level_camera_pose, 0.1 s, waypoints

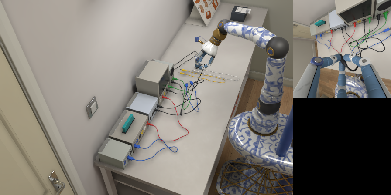R 201 1131 1343, -52 82 -23, 75 57 34, 8, tips 0 -12 144, 10 6 145, -10 6 145. Base. Camera 2287, -6 71 70, 100 8 0
R550783586448582477575557534008t500500500i500500500m500500500 B500500500

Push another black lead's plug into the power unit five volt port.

R550770590442580484577560521000t500507497i480494488m520494488
